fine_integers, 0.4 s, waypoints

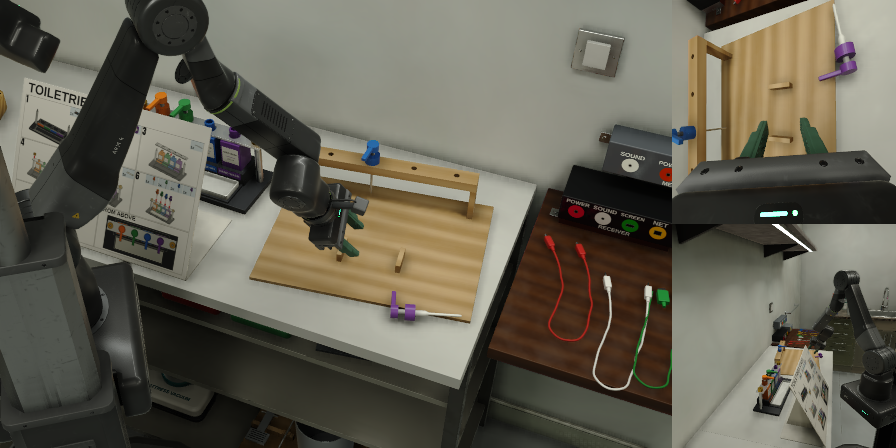R 100 -541 948, 17 -53 -83, -83 38 -41, 45. Base. Camera -1066 -189 2095, 71 -19 -67, -25 -97 1
10013,-54103,94781,14422,-25097,8601,4520,0,0,0

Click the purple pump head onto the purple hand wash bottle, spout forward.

-2773,-60779,91709,13435,-20000,7506,4520,-5,-13,1
